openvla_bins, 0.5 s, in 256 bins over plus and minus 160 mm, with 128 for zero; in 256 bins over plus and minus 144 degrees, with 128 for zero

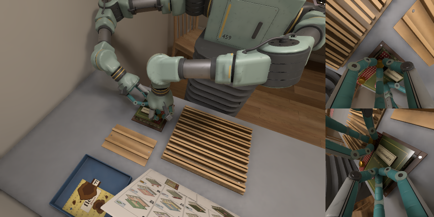R -65 -30 687, 67 65 37, -63 21 75, 0, tips 0 -10 146, 7 1 145, -6 1 145. L -11 27 635, -3 59 81, -68 58 -45, 15, tips 0 16 146, 13 -8 146, -14 -8 146. Base. Camera 588, 2 -59 -81

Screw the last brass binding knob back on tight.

128 128 128 128 128 128 0 128 128 128 128 128 128 128 128 128 128 128 128 127 160 172 1 128 128 128 128 128 128 128 128 128 128 128 128
